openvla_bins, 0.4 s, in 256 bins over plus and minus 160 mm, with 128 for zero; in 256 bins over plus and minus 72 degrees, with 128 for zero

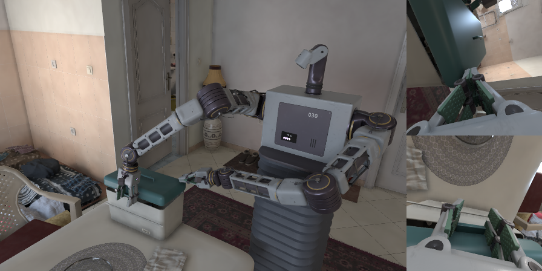R -339 276 1241, -21 91 36, -85 -35 40, 55. L -88 199 1326, -84 8 54, -22 -95 -20, 0. Camera 1612, 3 -93 -36

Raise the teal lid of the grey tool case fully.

130 126 126 127 127 128 102 157 131 97 126 123 135 108
